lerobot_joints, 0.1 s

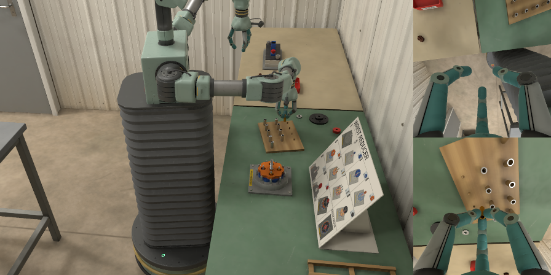R joints 89 10 -98 80 -120 98 84, 534 -2 964, 1 0 -100, -73 69 -1, 6, tips 0 -11 146, 10 6 147, -10 6 147. L joints 142 52 -118 125 -90 104 -46, 355 252 1195, 0 0 -100, 22 -97 0, 45, tips 0 31 147, 27 -15 147, -27 -15 147. Torso joints 429. Base. Camera 169 -1532 1965, 0 81 -59, 100 -3 -4
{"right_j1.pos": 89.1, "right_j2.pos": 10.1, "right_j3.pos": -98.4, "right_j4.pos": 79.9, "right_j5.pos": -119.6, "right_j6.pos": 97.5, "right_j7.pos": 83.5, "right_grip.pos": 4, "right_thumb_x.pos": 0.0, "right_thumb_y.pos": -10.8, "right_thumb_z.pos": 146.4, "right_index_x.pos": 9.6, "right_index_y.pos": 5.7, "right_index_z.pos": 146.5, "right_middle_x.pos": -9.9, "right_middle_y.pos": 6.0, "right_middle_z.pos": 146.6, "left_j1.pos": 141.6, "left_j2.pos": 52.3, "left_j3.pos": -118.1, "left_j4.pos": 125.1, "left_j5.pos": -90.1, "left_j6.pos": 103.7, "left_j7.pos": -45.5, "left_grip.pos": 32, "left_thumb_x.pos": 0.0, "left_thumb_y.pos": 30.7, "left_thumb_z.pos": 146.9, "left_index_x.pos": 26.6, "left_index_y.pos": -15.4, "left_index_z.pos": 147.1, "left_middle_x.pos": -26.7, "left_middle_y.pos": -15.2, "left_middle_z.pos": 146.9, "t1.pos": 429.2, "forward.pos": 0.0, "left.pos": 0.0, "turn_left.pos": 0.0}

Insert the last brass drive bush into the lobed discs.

{"right_j1.pos": 90.5, "right_j2.pos": 20.6, "right_j3.pos": -98.6, "right_j4.pos": 93.4, "right_j5.pos": -120.3, "right_j6.pos": 98.0, "right_j7.pos": 86.2, "right_grip.pos": 0, "right_thumb_x.pos": 0.0, "right_thumb_y.pos": -0.2, "right_thumb_z.pos": 141.2, "right_index_x.pos": -3.9, "right_index_y.pos": -2.1, "right_index_z.pos": 138.4, "right_middle_x.pos": 4.0, "right_middle_y.pos": -1.9, "right_middle_z.pos": 138.4, "left_j1.pos": 141.6, "left_j2.pos": 52.4, "left_j3.pos": -118.2, "left_j4.pos": 125.2, "left_j5.pos": -90.2, "left_j6.pos": 103.8, "left_j7.pos": -45.6, "left_grip.pos": 32, "left_thumb_x.pos": 0.0, "left_thumb_y.pos": 30.8, "left_thumb_z.pos": 146.9, "left_index_x.pos": 26.7, "left_index_y.pos": -15.6, "left_index_z.pos": 147.1, "left_middle_x.pos": -26.8, "left_middle_y.pos": -14.6, "left_middle_z.pos": 146.8, "t1.pos": 429.2, "forward.pos": 0.0, "left.pos": 0.1, "turn_left.pos": 0.0}
